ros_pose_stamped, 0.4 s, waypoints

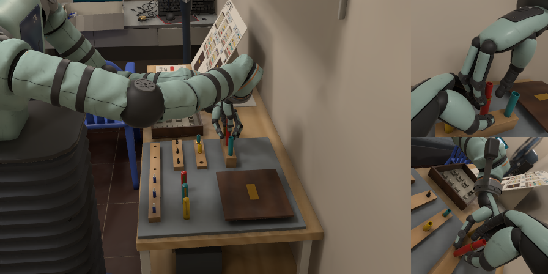R 552 -11 98, 0 -1 -100, -5 100 -1, 18, tips 13 24 104, 19 55 106, 5 55 105. L 551 -5 67, 0 -82 -58, -100 1 0, 18, tips 13 -24 104, 20 -54 105, 5 -54 105. Base. Camera 391 -1082 661, 8 87 -48, 100 -9 0
right_pose: {position: {x: 0.5518, y: -0.0107, z: 0.0984}, orientation: {x: -0.023, y: 1.000, z: -0.006, w: 0.002}}
right_gripper: {position: 0.0183}
right_thumb: {thumb_x: 0.0126, thumb_y: 0.0238, thumb_z: 0.1045}
right_index: {index_x: 0.0195, index_y: 0.0548, index_z: 0.1055}
right_middle: {middle_x: 0.0051, middle_y: 0.0546, middle_z: 0.1052}
left_pose: {position: {x: 0.5515, y: -0.0051, z: 0.0667}, orientation: {x: 0.625, y: -0.630, z: 0.325, w: 0.326}}
left_gripper: {position: 0.0176}
left_thumb: {thumb_x: 0.0130, thumb_y: -0.0242, thumb_z: 0.1042}
left_index: {index_x: 0.0198, index_y: -0.0544, index_z: 0.1049}
left_middle: {middle_x: 0.0048, middle_y: -0.0544, middle_z: 0.1054}
base: {forward: 0.0000, left: 0.0000, turn_left: 0.000}

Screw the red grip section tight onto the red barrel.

right_pose: {position: {x: 0.5534, y: -0.0081, z: 0.0967}, orientation: {x: -0.254, y: 0.967, z: -0.003, w: 0.000}}
right_thumb: {thumb_x: 0.0130, thumb_y: 0.0243, thumb_z: 0.1047}
right_index: {index_x: 0.0196, index_y: 0.0555, index_z: 0.1051}
right_middle: {middle_x: 0.0051, middle_y: 0.0547, middle_z: 0.1045}
left_pose: {position: {x: 0.5514, y: -0.0040, z: 0.0668}, orientation: {x: 0.625, y: -0.630, z: 0.326, w: 0.327}}
left_gripper: {position: 0.0178}
left_thumb: {thumb_x: 0.0132, thumb_y: -0.0240, thumb_z: 0.1042}
left_index: {index_x: 0.0198, index_y: -0.0545, index_z: 0.1049}
left_middle: {middle_x: 0.0058, middle_y: -0.0544, middle_z: 0.1054}
